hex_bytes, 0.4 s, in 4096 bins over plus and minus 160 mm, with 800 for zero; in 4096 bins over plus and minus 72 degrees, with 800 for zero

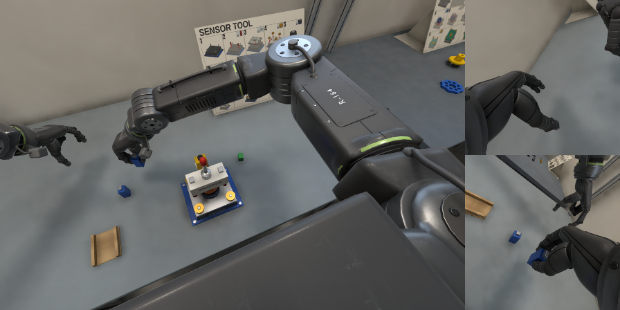R -265 468 280, 0 100 0, -100 0 1, 17, tips 12 24 105, 20 53 105, 5 54 105, -9 36 47, -18 35 43. L -439 454 299, 1 100 0, -4 0 -100, 66, tips 12 0 104, 20 -78 105, 5 -79 106, -8 -34 56, -18 -33 50. Base. Head -23 57. Camera 582, 0 85 53, 100 -1 0

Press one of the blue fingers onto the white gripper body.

8367E87E17FD7F9800F9580080080080080080080080080080080080080080080081A8377DC8077FD8002C580080080080080080080080080080080080080080080034C800801800800
